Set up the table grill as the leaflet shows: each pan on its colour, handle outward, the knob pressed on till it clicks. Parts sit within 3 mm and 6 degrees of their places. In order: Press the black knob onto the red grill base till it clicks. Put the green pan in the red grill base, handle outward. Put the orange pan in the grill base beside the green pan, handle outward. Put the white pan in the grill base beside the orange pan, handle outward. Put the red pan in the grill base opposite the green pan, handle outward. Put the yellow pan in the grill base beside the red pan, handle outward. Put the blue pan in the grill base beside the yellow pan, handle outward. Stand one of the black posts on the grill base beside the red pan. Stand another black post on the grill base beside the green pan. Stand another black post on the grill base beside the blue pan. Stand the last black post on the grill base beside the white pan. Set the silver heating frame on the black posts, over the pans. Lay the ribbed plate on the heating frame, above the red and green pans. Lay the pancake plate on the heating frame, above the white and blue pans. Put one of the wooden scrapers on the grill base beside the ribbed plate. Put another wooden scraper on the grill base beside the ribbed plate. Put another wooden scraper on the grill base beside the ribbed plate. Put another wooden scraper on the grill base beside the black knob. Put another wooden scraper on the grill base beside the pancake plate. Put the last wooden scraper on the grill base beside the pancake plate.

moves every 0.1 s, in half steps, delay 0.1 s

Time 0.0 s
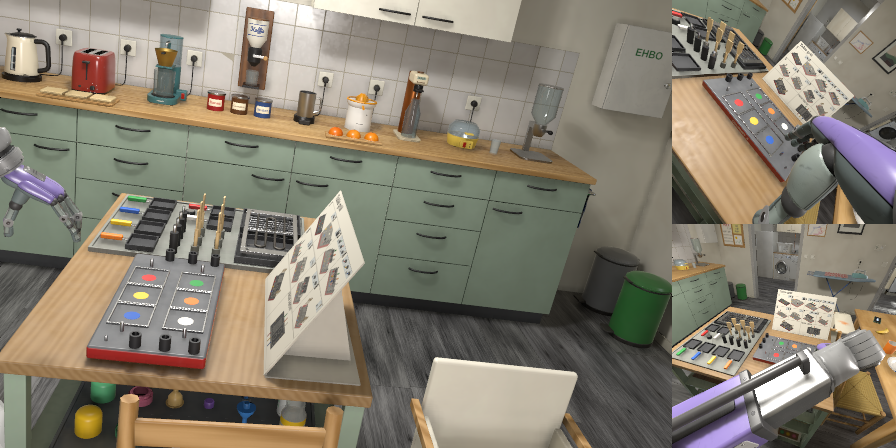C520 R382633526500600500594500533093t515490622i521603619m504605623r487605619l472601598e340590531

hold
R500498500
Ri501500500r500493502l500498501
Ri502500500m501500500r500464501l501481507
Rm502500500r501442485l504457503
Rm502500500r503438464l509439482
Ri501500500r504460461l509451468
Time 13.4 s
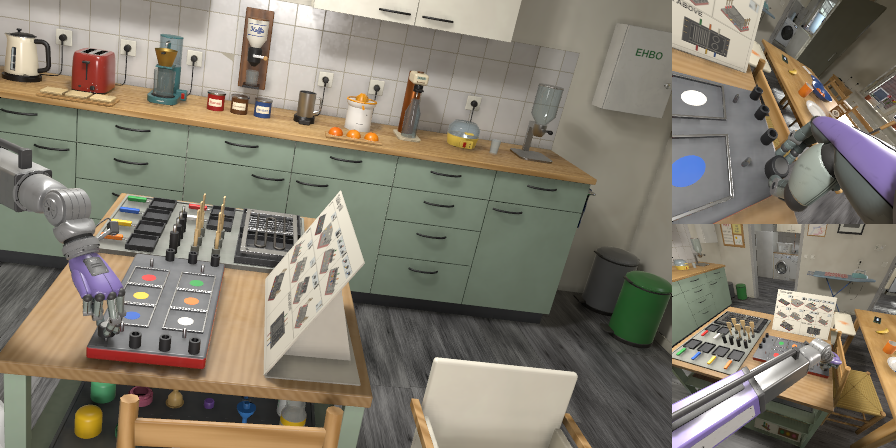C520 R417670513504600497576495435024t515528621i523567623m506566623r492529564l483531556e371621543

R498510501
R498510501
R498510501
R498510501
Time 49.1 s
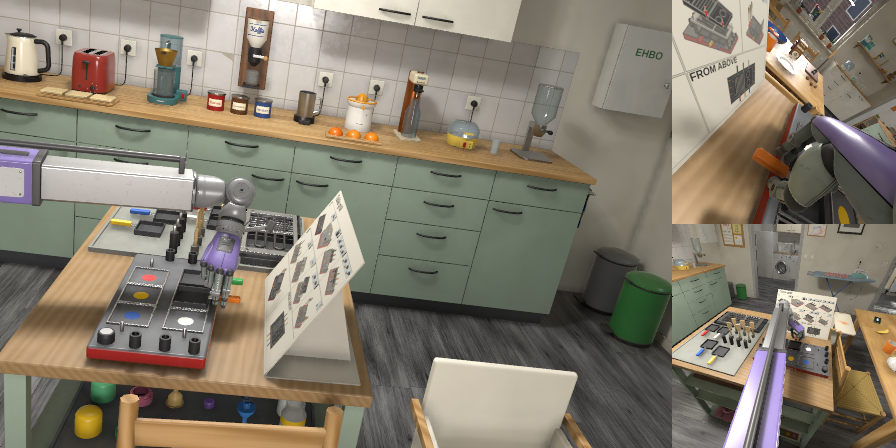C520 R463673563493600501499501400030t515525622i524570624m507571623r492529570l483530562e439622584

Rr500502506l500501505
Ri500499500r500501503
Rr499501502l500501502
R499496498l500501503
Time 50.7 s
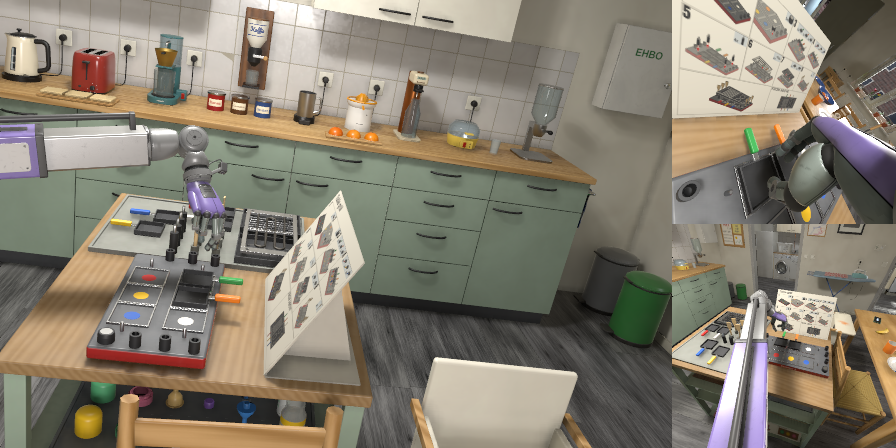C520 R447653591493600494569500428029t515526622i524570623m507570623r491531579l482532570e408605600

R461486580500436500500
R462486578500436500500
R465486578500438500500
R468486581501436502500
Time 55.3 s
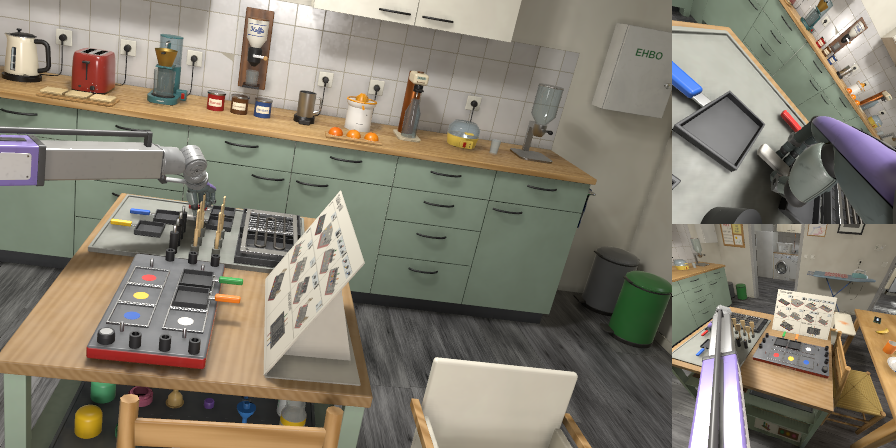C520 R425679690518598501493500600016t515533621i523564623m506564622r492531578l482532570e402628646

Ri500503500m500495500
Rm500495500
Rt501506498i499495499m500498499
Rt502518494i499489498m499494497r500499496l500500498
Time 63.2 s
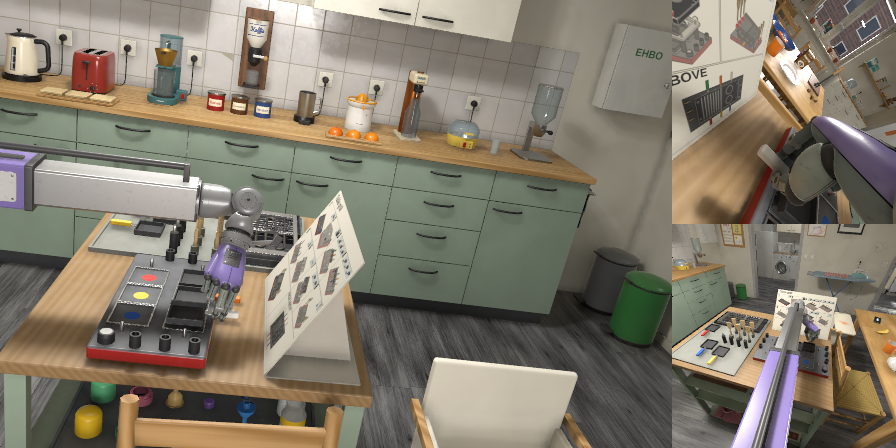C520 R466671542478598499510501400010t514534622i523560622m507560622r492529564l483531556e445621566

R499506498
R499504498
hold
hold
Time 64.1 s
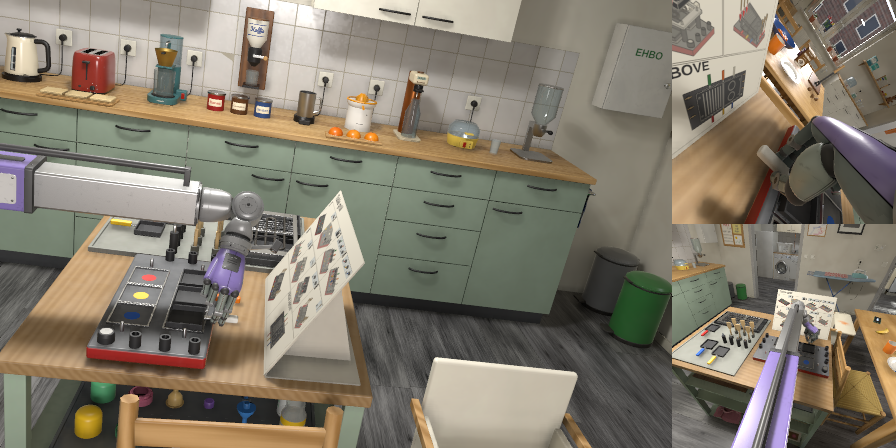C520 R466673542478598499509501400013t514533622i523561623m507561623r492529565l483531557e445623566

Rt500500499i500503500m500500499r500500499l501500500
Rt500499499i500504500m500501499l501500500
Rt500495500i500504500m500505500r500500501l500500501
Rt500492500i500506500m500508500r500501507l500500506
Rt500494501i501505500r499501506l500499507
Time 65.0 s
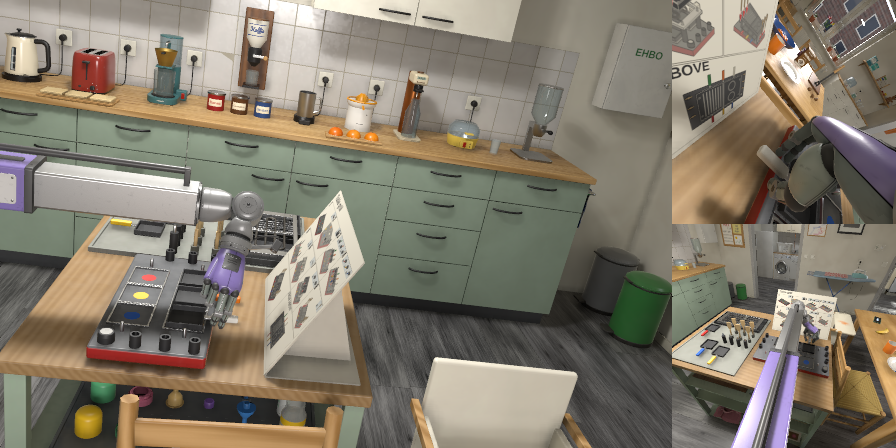C520 R466673542478598499509501400029t514525622i524570623m507569622r491530572l482531563e445623566

Rr500502504l500501506
hold
R499494498
R499482498l500501502
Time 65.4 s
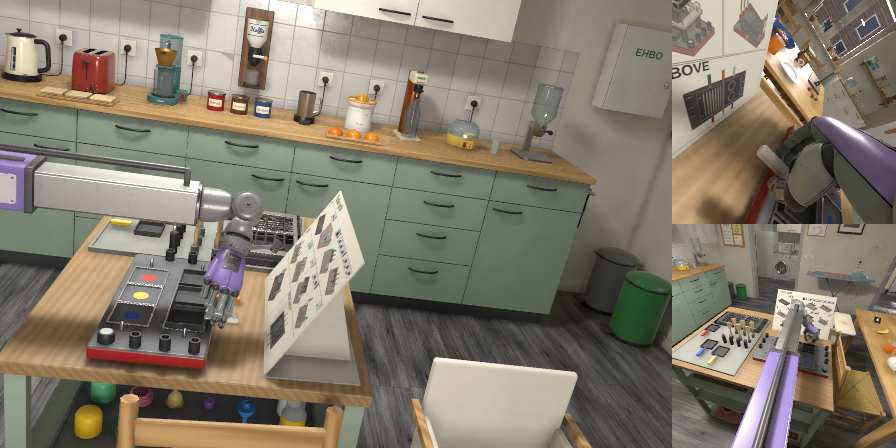C520 R466673542478598499509501400028t515526622i524569622m507569622r491531578l482532569e445623566

R499464498
R497442500
R497418500
R499404498
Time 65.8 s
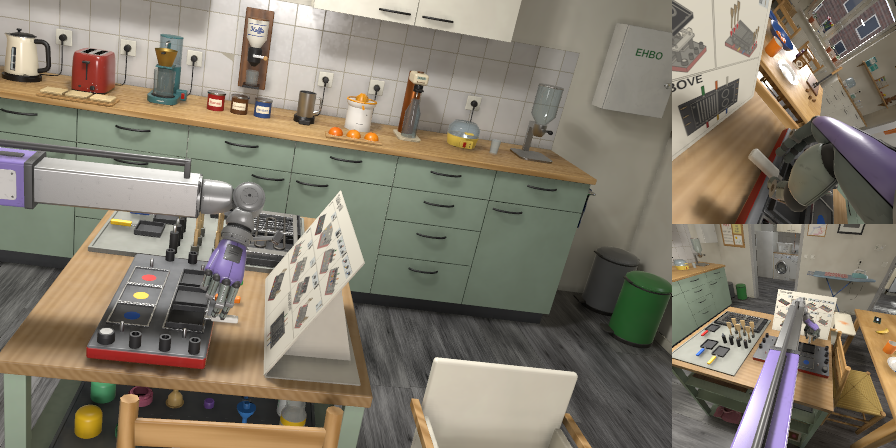C520 R466666542478598499509501400028t515526622i524569622m507569622r491532578l482532570e445616566

R499404498
R499418498
R497438500
R497462500
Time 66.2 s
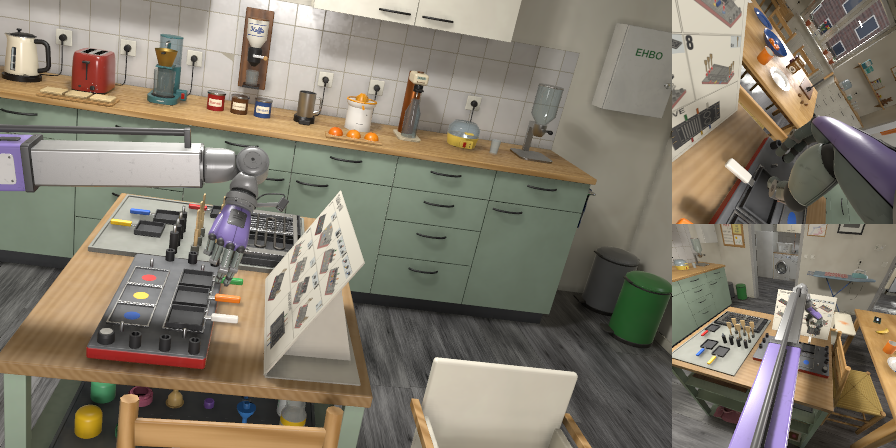C520 R466647542478598499509501400028t515526622i524569622m507569622r491532578l482532570e446600566

R499484498
hold
hold
hold
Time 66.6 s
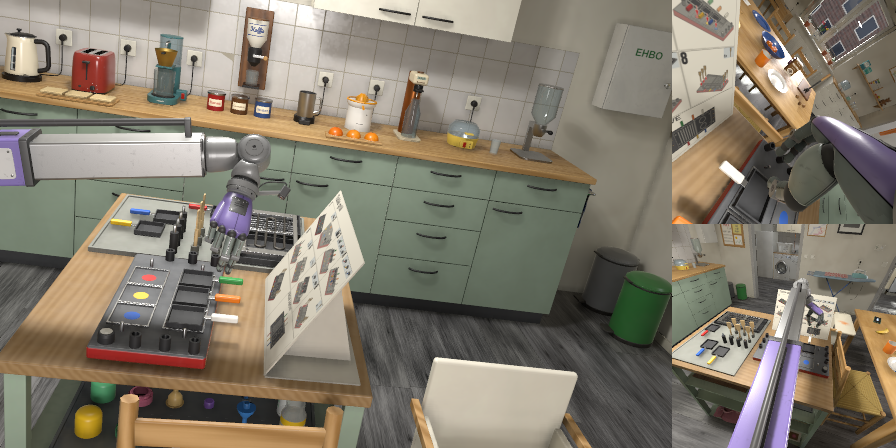C520 R466642542478598499509501400028t515526622i524569622m507569622r491532578l482532570e446596566

B500502500
B501508500
B502517500
R497496503 B502527500
B503536500
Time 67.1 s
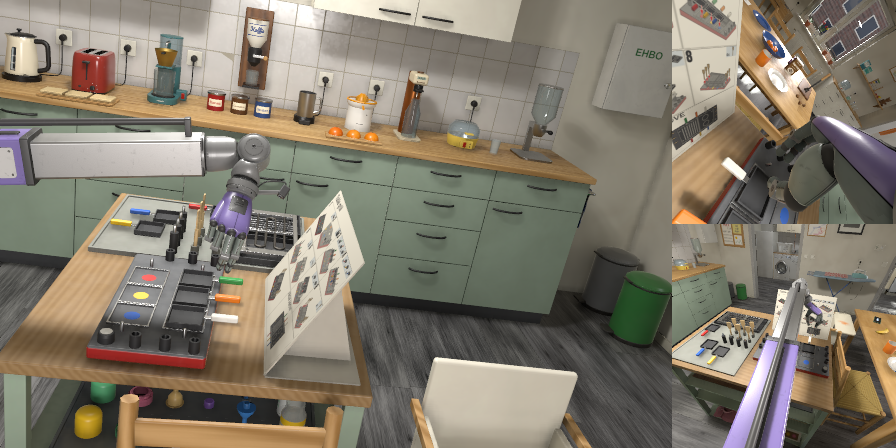C520 R465642544478598499509501400028t515526622i524569622m507569622r491532578l482532570e445596570

B504543500
B504550500
B505557500
B505562500
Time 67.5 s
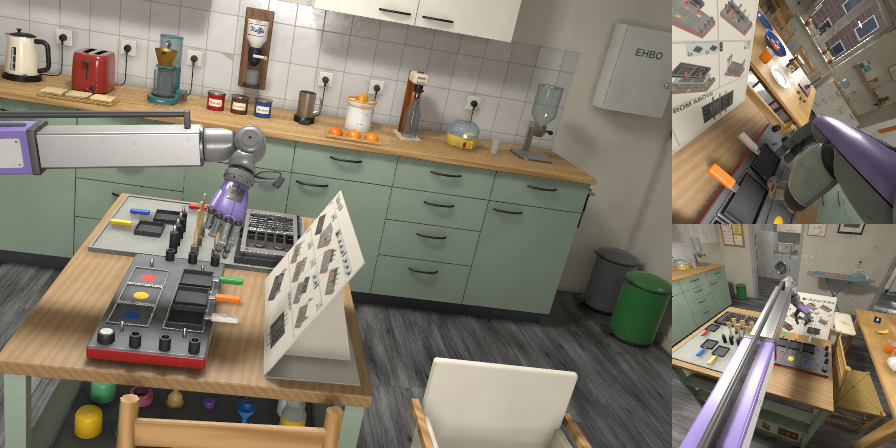C520 R460642562478598499509501400028t515526622i524569622m507569622r491532578l482532570e440596587

B506566500
B506569500
B506571500
B506570500
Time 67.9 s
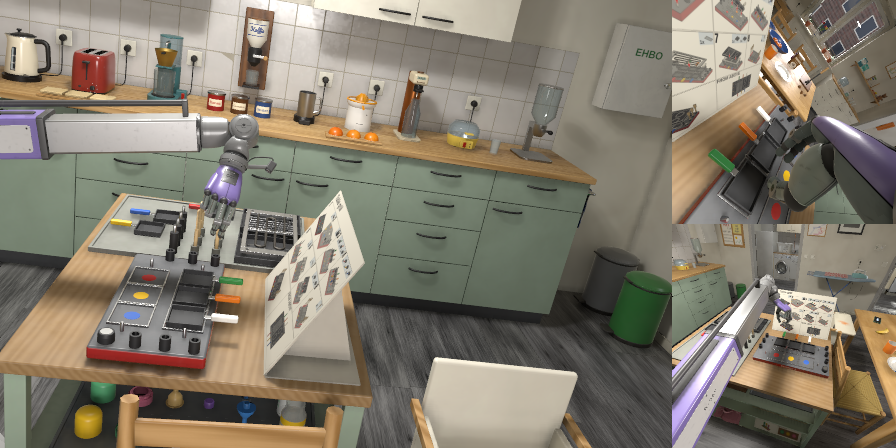C520 R453642589478598499509501400028t515526622i524569622m507569622r491532578l482532570e434596614

B506569499
B506566500
B506562500
B505558500
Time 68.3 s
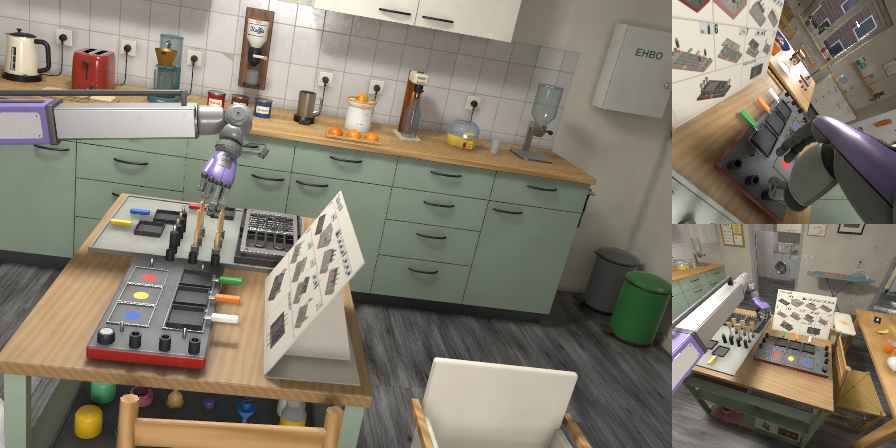C520 R446642618478598499509501400028t515526622i524569622m507569622r491532578l482532570e426596643

B504552500
R497498497 B504545500
B504537500
R500500494500500500500 B503529500
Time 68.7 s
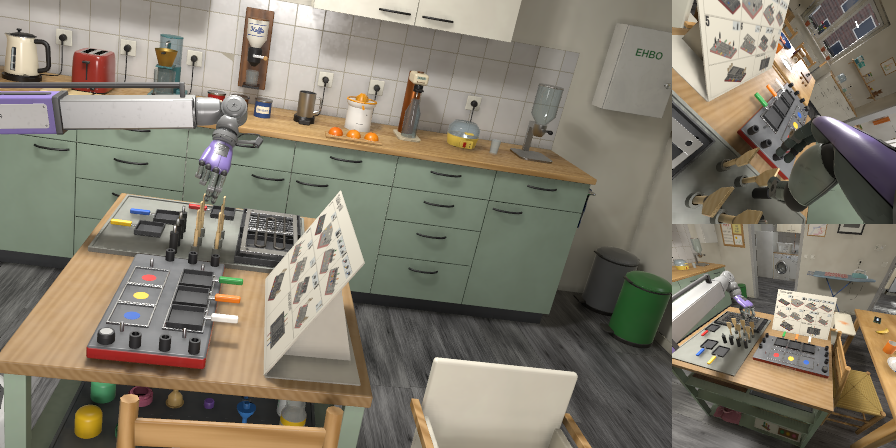C520 R440642640478598499509500400028t515526622i524569622m507569622r491532578l482532570e421596665

B501519500
B500510500
hold
hold
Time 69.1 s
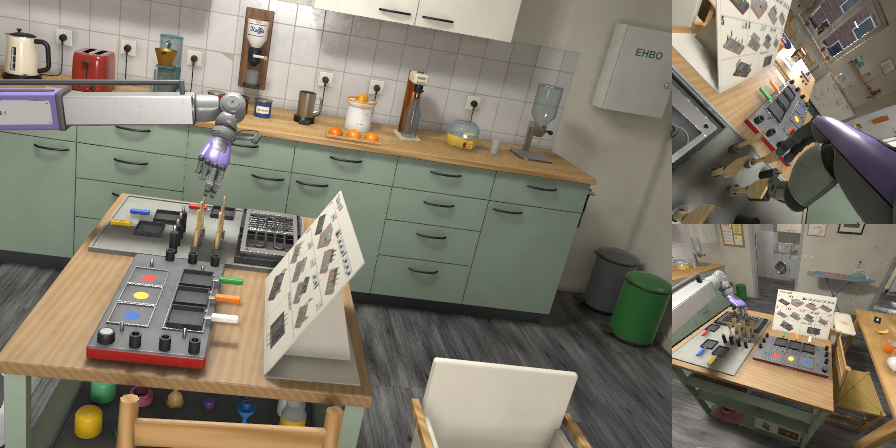C520 R438642649478598498509500400028t515526622i524569622m507569622r491532578l482532570e418596673

hold
hold
R496498501
R483498514500500497500
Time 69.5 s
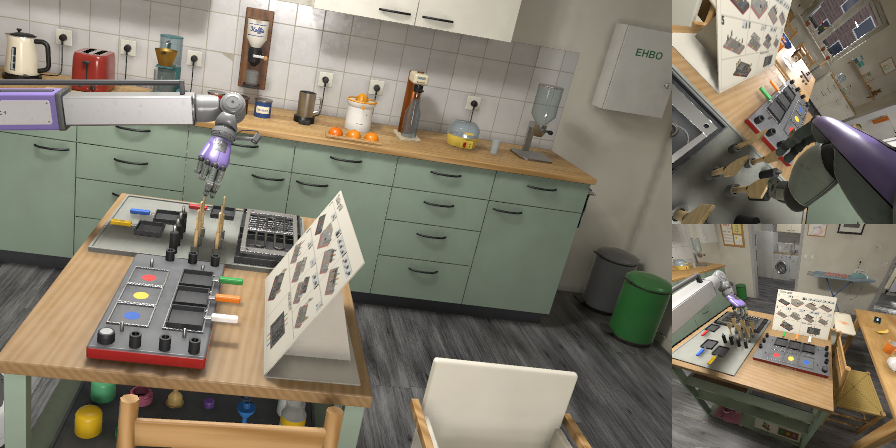C520 R438642649478598498509500400028t515526622i524569622m507569622r491532578l482532570e418596674

R469502535
R454512556500500494500
R443524571501500492500
R439532582502502490500
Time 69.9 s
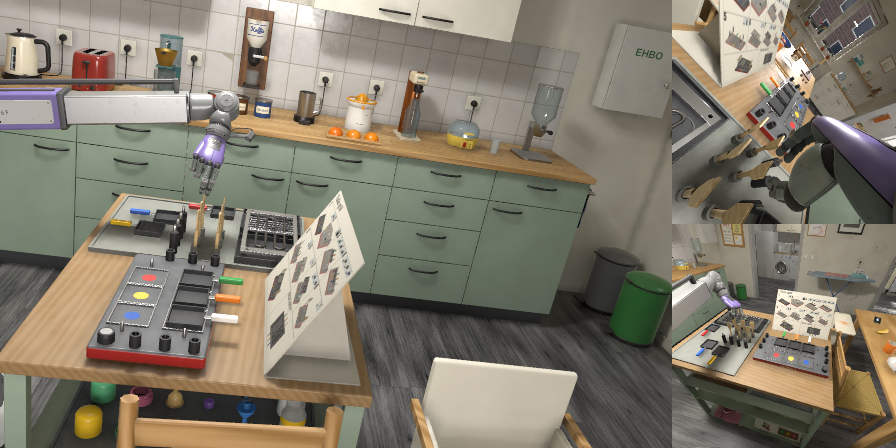C520 R433644656481598498509500400028t515526622i524569622m507569622r491532578l482532570e412597679

R446536584502502490500
R459540589501500492500
R470542593501500492500
R482540595501502492500
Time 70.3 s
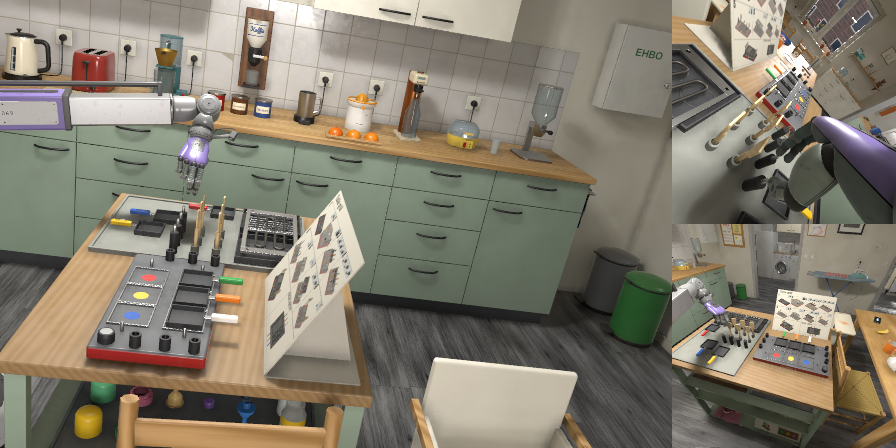C520 R422652674488599499508500400028t515526622i524569622m507569622r491532578l482532570e398604695

R494542596502502490500
R505540597503500492500
R512540596502500493500
R515540590502500493500
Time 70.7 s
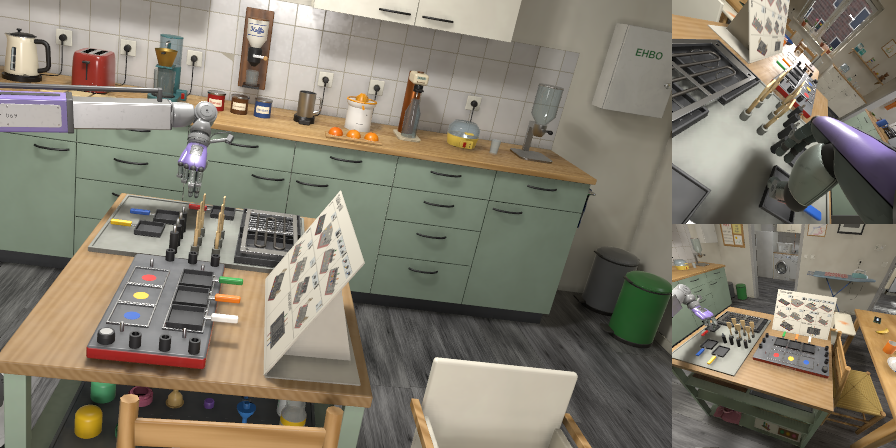C520 R421661695495600499508500400028t515526622i524569622m507569622r491532578l482532570e394612713

R514540583502500493500
R509536556500500494500
R505530527502500496500
R502518509
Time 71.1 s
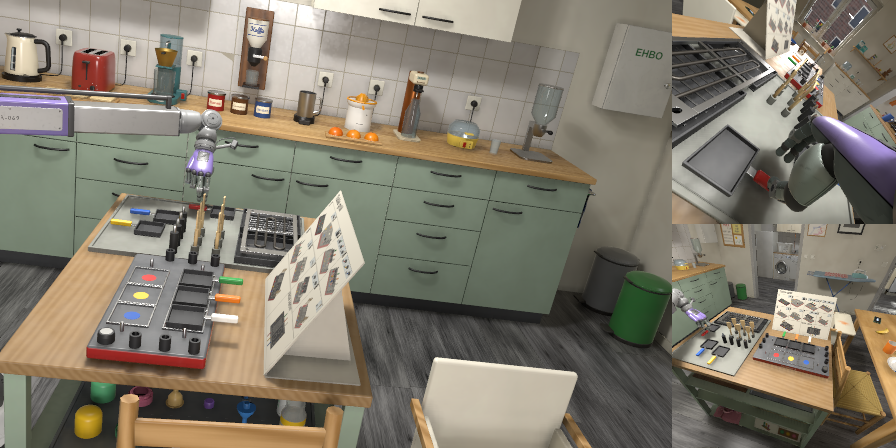C520 R424670713499600499507499400028t515526622i524569622m507569622r491532578l482532570e396620729

hold
hold
hold
hold
R497508497
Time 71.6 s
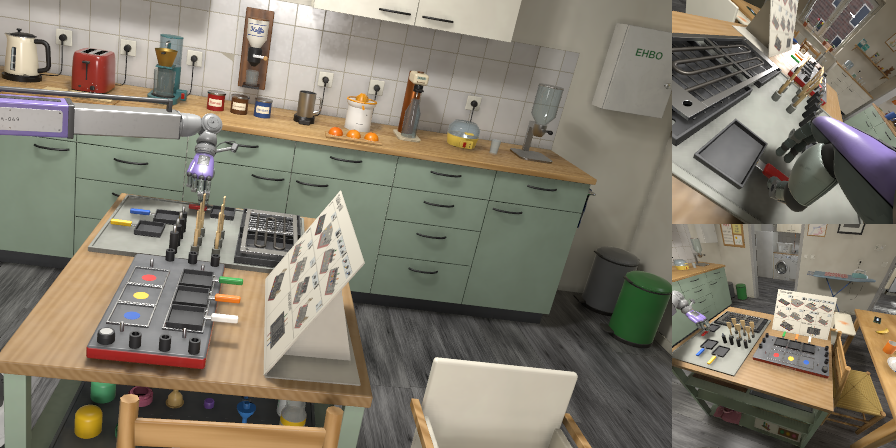C520 R424673714500600500507500400028t515526622i524569622m507569622r491532578l482532570e396622730

R495518497500502500500t500501500i500502500m499499500
R496524498t500502500i500499500m499498500
R499522498
R500516497i500499500
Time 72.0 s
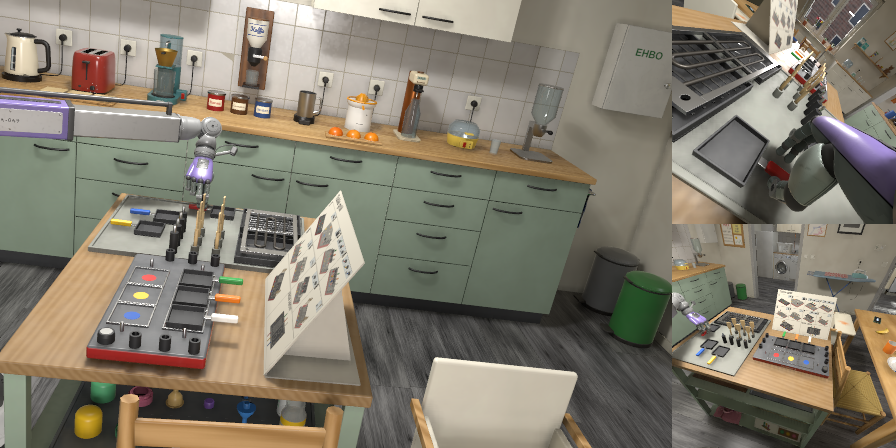C520 R424676714500600500506500400028t515527622i524570622m506568622r491532578l482532570e396625730

R497508497i500499500
R497502497
hold
Rt500502500m500498500
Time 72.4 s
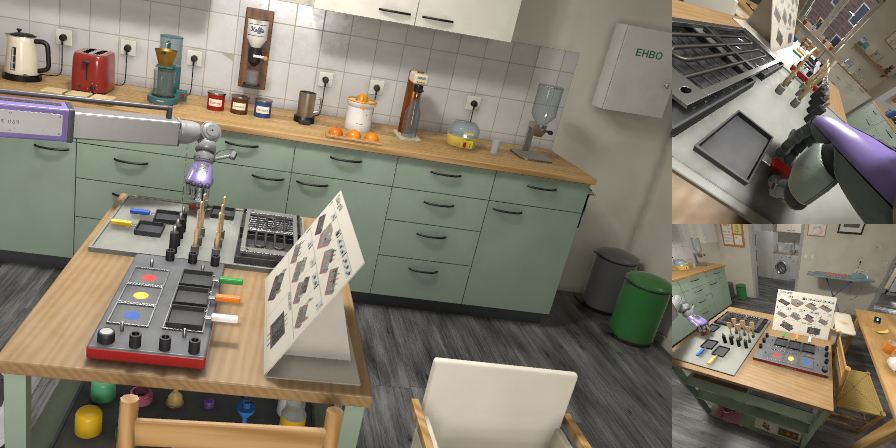C520 R424679714500600500506500400025t515528622i524568622m506567622r491532578l482532570e396628729

Rt500504500m500496500
Rt500504500
Rt500504500i500504500m500496500
Rt500504500m500496500
Rt500504500m500496500
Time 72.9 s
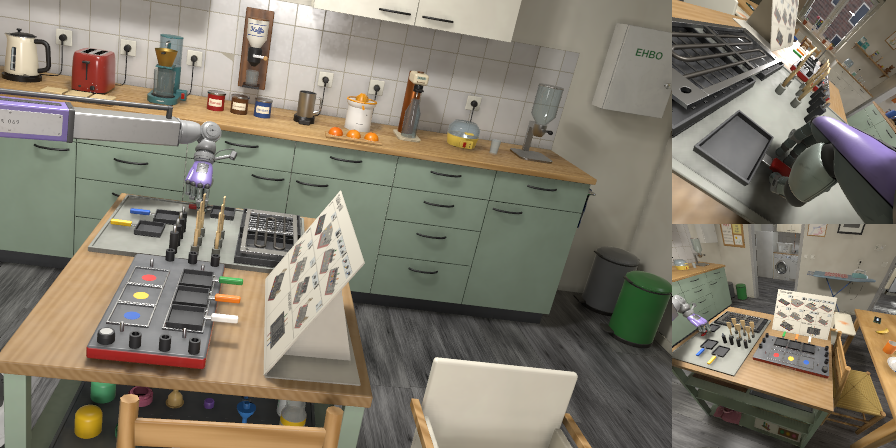C520 R424679714500600500506500400019t515532622i524570622m506563622r491532578l482532570e396628729

Rt500499500i500504501m500498500
Rt501509496i499498500m500496498r500499498l500500499
Rt502520492i499491499m500491496r500499496l501499496
R499498498t503527487i498486497m499487493
Rt502523489r500499496l502499496
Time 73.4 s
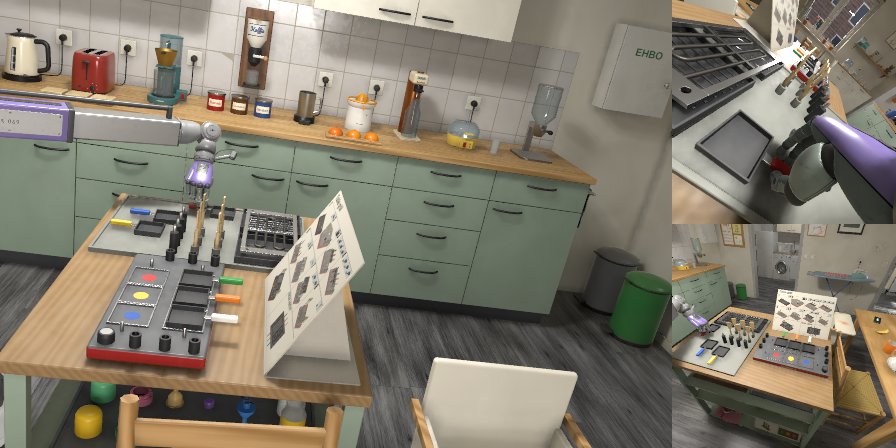C520 R424679714500600500507500400015t516535621i523570622m506561623r491531577l482532569e396628729

Rt500521490i499492498m499484492r500499496l502500496
Rm500484493r500499496l501500496
Rt499520491r500499496l501499496
Rr500499496l500499496
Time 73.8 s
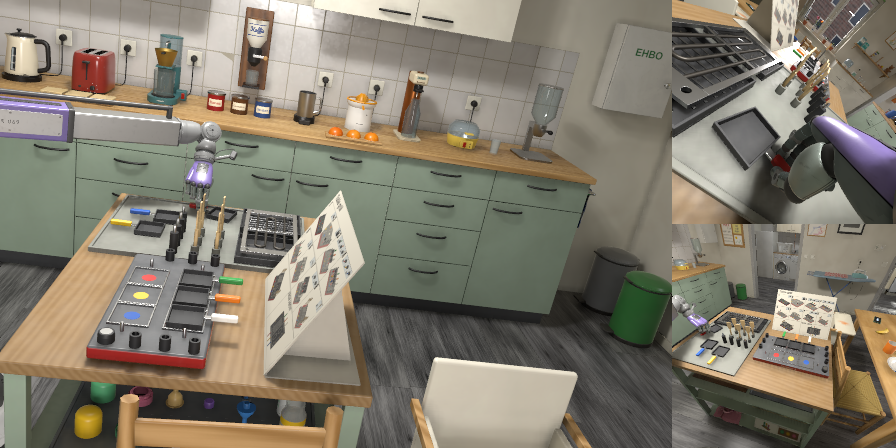C520 R424679714500600500506500400010t518538620i522566622m505561622r492530573l484531563e396628729

R499490498r500499496l500500496
R499482498t498521490r500499496
R499474498r500499496l500500498
R499470496r500500496
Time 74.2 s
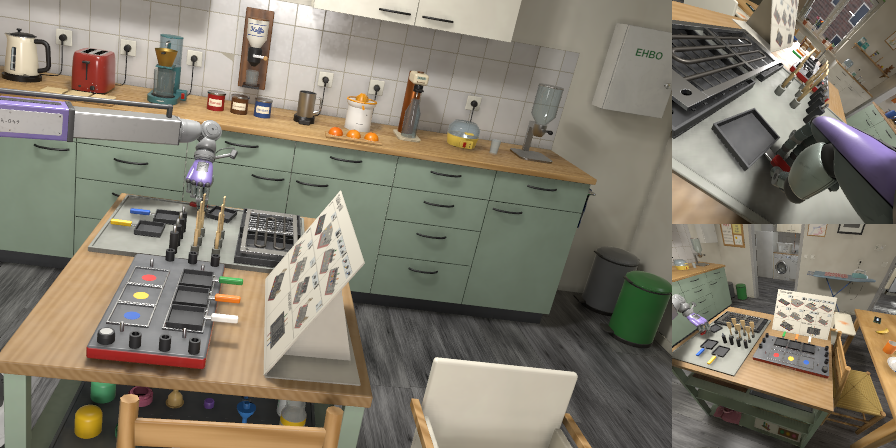C520 R424677714500600500506500400010t518538621i522566622m505561622r492529568l483531558e396626730

R499476496
hold
Rt497520490r500500497
hold
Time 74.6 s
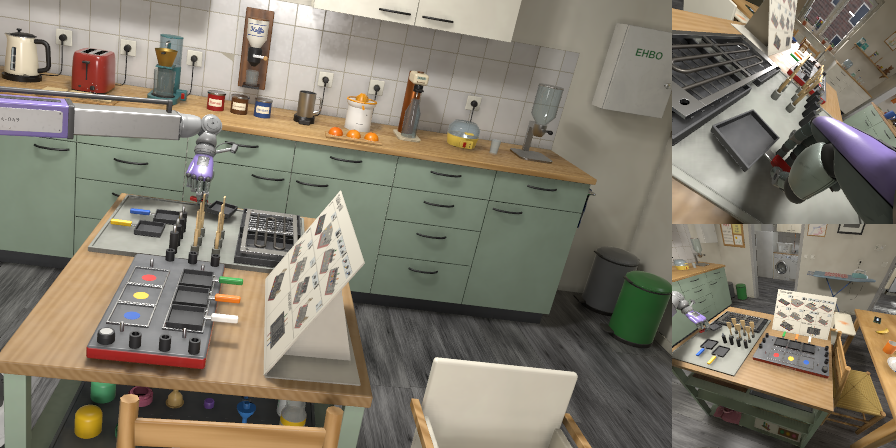C520 R424673714500600500506500400010t518538620i522566622m505561622r492529566l483531557e396623729

R499494498
R499478498
R497462497
R498448491
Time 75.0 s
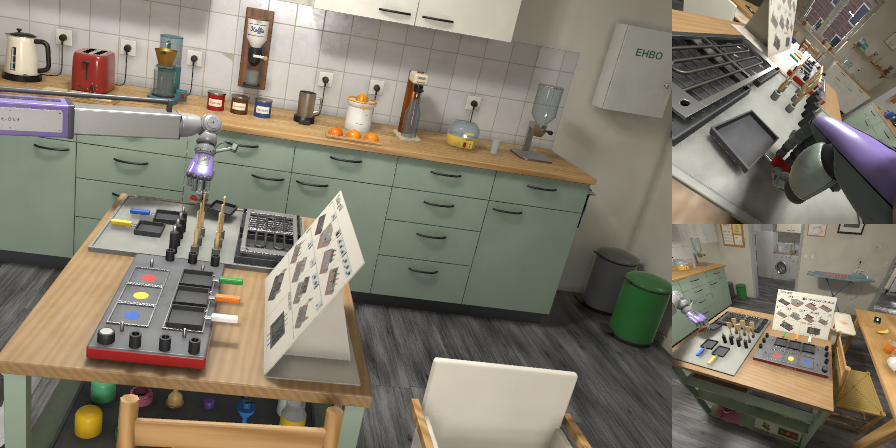C520 R424672714500600500506500400010t517538620i522566622m505561622r492529564l483530557e396621729

R498440489
R497434481t496520491i500493499m500484492
R495434476
R492434464
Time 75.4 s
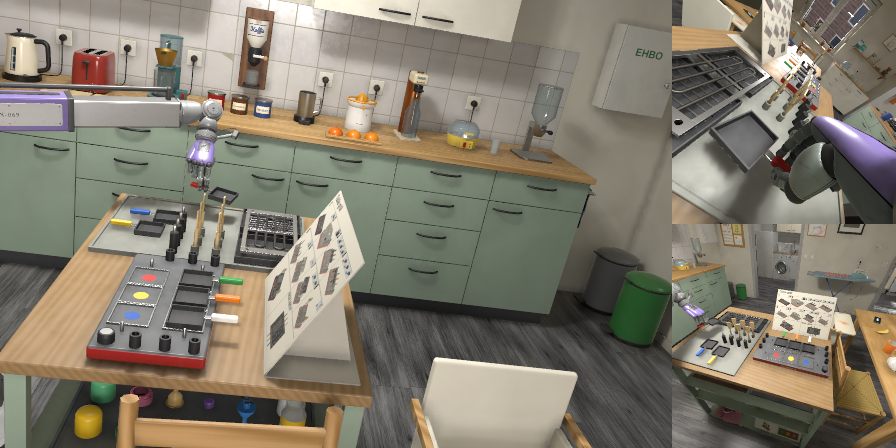C520 R424660712500600500506500400010t517538621i522566622m505561622r492529564l483530557e396611727

R492432451
R489436433
R484440418
R482452407
